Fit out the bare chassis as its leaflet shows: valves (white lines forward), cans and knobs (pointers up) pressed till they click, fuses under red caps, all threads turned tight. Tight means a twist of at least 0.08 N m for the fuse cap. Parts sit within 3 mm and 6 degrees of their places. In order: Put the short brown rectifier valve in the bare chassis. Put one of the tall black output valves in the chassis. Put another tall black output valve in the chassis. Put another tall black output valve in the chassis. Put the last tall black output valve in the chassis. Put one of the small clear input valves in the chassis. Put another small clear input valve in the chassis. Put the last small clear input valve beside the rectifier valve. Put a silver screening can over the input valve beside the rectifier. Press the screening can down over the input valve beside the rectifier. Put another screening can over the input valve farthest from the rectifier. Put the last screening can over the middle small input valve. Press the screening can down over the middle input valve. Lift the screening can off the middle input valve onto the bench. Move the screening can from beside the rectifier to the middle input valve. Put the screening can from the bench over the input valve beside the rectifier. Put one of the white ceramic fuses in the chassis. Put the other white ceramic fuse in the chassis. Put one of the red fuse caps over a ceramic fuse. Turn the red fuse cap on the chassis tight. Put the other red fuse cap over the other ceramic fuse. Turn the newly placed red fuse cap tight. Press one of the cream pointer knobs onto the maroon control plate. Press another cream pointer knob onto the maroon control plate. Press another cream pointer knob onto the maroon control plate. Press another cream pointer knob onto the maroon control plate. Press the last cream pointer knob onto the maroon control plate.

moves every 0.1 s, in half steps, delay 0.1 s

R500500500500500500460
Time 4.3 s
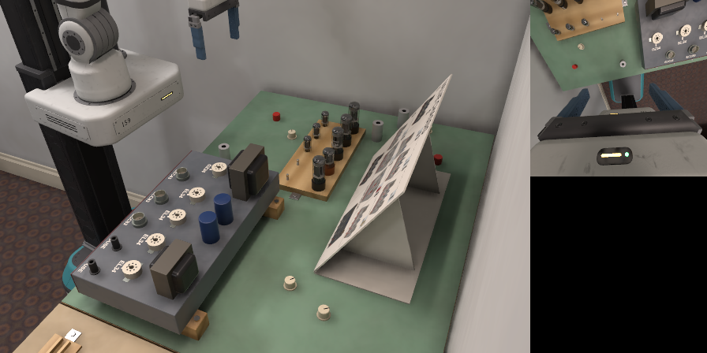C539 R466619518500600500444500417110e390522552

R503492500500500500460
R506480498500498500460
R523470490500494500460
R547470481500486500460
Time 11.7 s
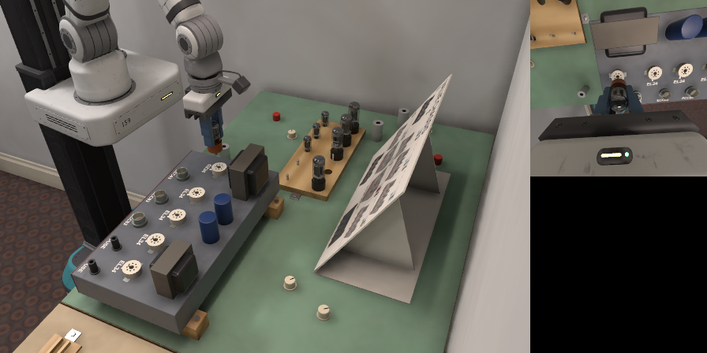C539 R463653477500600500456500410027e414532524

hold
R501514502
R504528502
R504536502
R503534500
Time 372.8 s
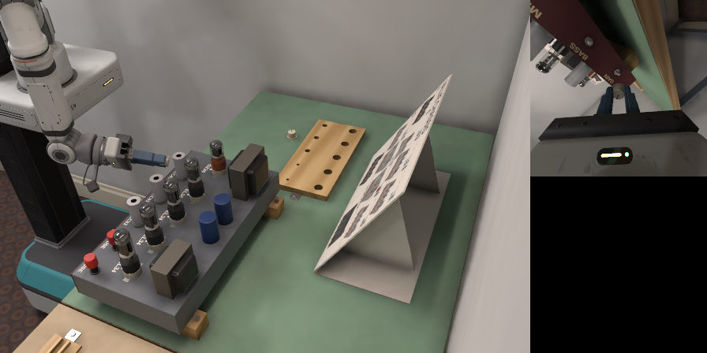C539 R429678489598518488495572569019e372575493

R460522424547556462500
R472518435536544464500
R486512450526532470500
R502506468515518482500
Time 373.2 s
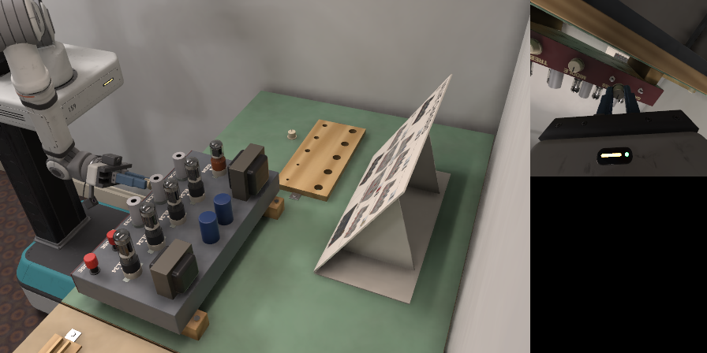C539 R422682475592502460535546582019e373589487

R512502485505508492500
R511500495
R504498500500500500500
hold
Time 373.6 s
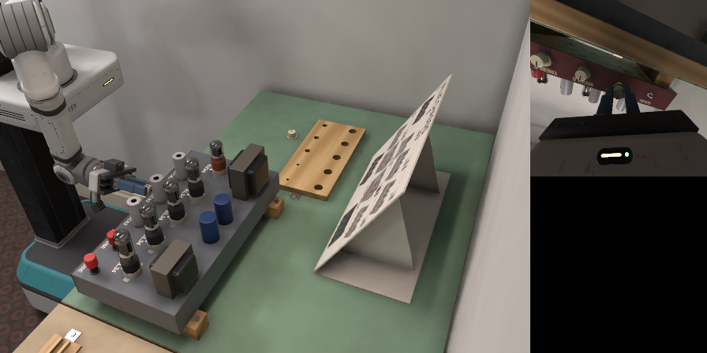C539 R424682473590500456539543581019e376591487

R500500500
hold
R500500500
hold
hold
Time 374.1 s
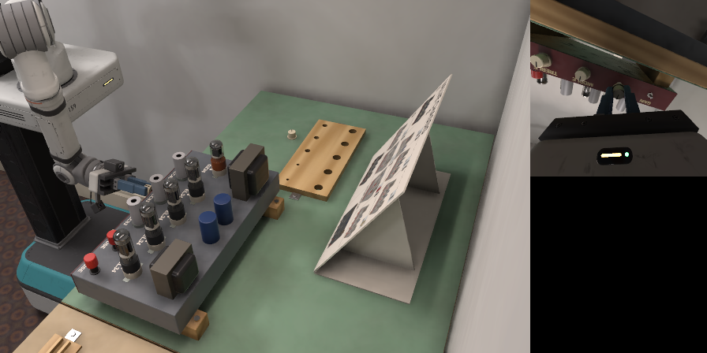C539 R424682473590500457539543581019e376591487

hold
R503500501
R507500500
R514500496
R517500494
R518500491
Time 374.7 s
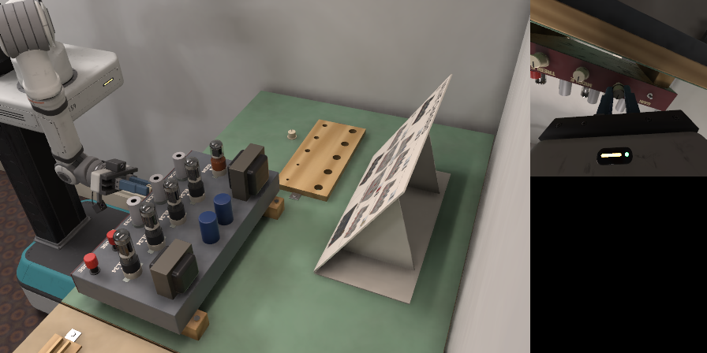C539 R426682472590500457539543581019e378591488

R518500491
R516498492
R516500495
R511500495
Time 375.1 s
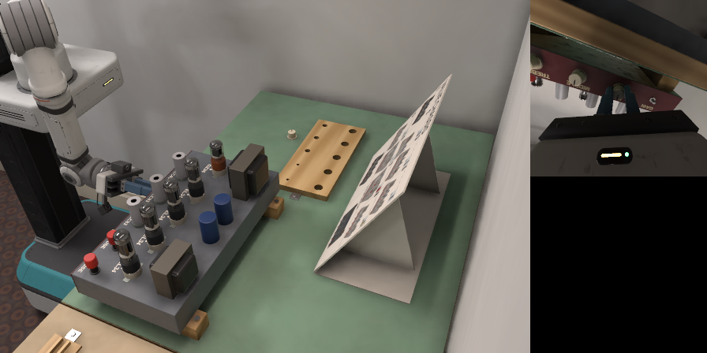C539 R429682471590500457539543581019e379590489

R517500494
R523500491
R526500489
R530500488
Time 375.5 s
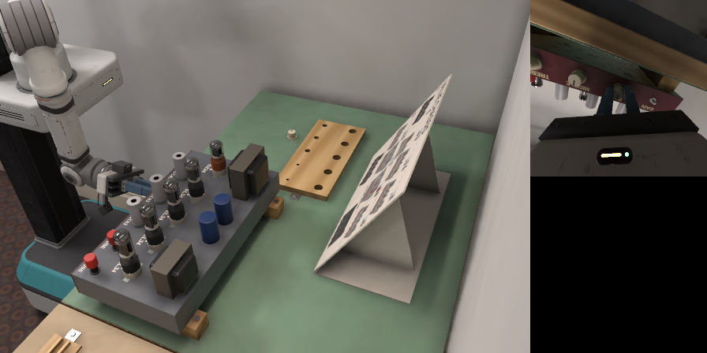C539 R429682470590500456540543581019e380591489

R534500486
R534500486
hold
hold
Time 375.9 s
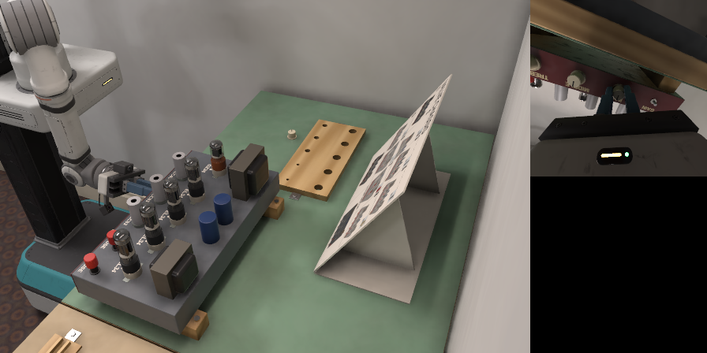C539 R430682470590500456540542581019e380590489

R517500494
R506500499
R501500502
R498500504
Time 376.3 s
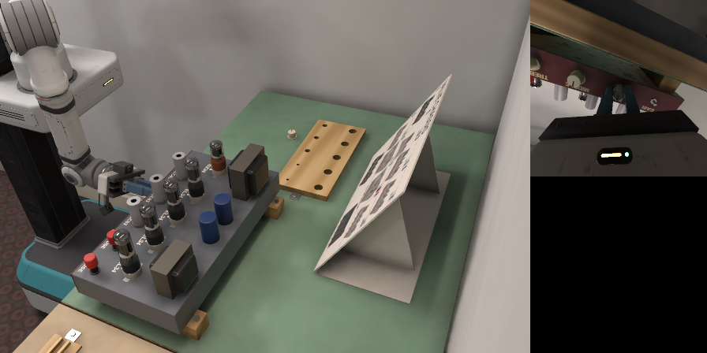C539 R430682470590500457539543581019e380590489

R496500505
hold
hold
R496500505500500500517
hold
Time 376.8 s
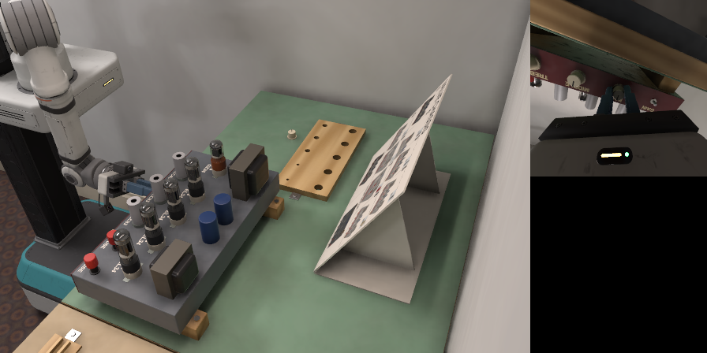C539 R430682470590500456539543581020e380590489

hold
hold
hold
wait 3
R488498507500498500500
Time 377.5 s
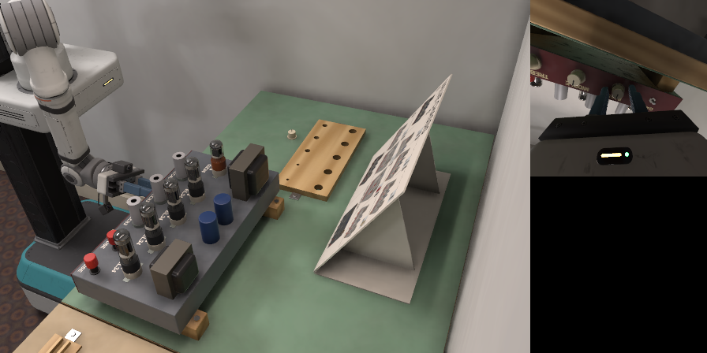C539 R429682471590500456539543581036e380590489

R477498516504496500504
R474496535520490502500
R485492556534480505500
R505484584545466512500
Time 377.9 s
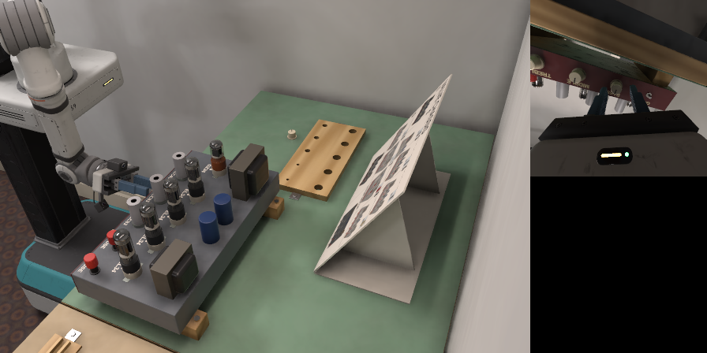C539 R425682476592505462535535587040e375586489

R522480604546452518500
R543478612536442525500
R557480608522434531500
R571484600504430537500
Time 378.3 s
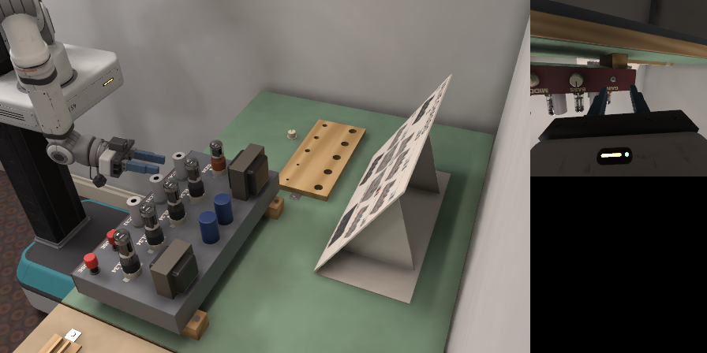C539 R431678497597525499498511599040e375569498

R576488590491430539500
R584492575480432540500
R588494563475438539500
R590498555475446536500
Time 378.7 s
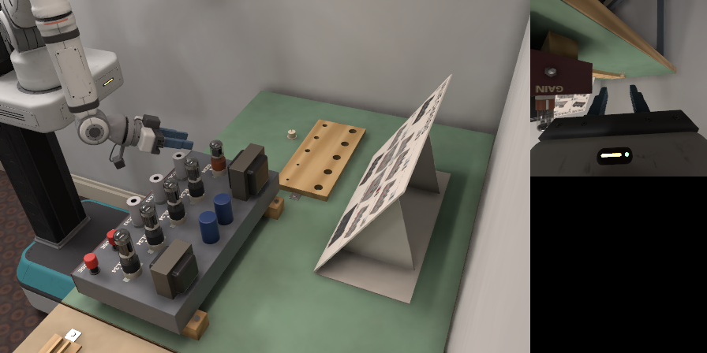C539 R448676515576552540448510585040e386557516

R592504551476454533500
R593510549478460532500
R593512549478464530500
R592514547476468529500
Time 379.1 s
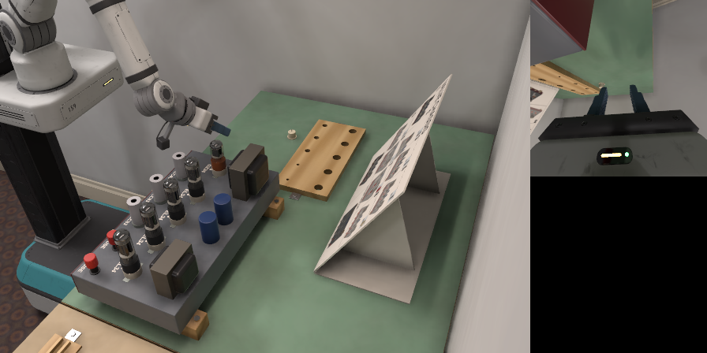C539 R467677526545575549422506562040e400558529

R594512543471470525500
R596510538465472524500
R596508535461476521500
R595514533456480520500
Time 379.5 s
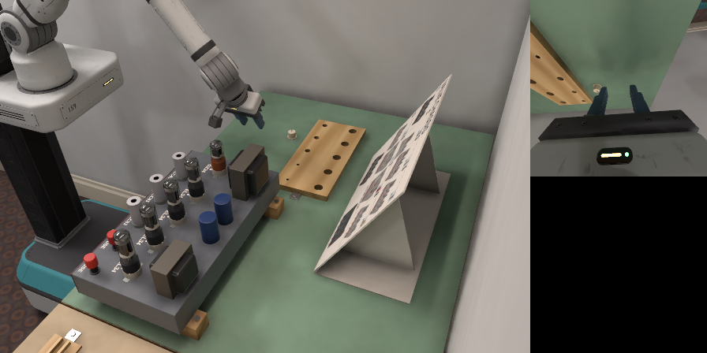C539 R487679534520591537409502542040e414567542

R590522532454486521500
R572530526456494520500
R553532517461500517500
R529526508475502508500
